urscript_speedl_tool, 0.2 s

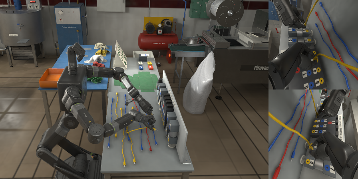R 165 1068 1374, 62 77 -17, 25 1 97, 2, tips 17 35 124, 16 58 126, 7 45 63, -10 43 55, -22 42 51. L 159 1080 1576, 60 77 22, -32 -2 95, 1, tips 15 -35 124, 16 -58 126, 6 -45 62, -10 -43 56, -22 -42 51. Base. Camera 1181, 1 48 88, 100 -3 0

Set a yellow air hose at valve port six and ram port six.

speedl(in_tool([-0.007, 0.106, 0.099, -0.44, 0.05, -0.50]), a=5) # right
rq_move(255) # right
set_thumb([0.000, 0.000, 0.000]) # right
set_index([0.000, 0.000, 0.000]) # right
set_middle([0.000, 0.000, 0.000]) # right
set_ring([0.000, 0.000, 0.000]) # right
set_little([0.000, 0.000, 0.000]) # right
speedl(in_tool([0.009, -0.150, 0.104, 0.43, 0.04, 0.52]), a=5) # left
rq_move(255) # left
set_thumb([0.000, 0.000, 0.000]) # left
set_index([0.000, 0.000, 0.000]) # left
set_middle([0.000, 0.000, 0.000]) # left
set_ring([0.000, 0.000, 0.000]) # left
set_little([0.000, 0.000, 0.000]) # left
set_base([0.000, 0.000, 0.00])
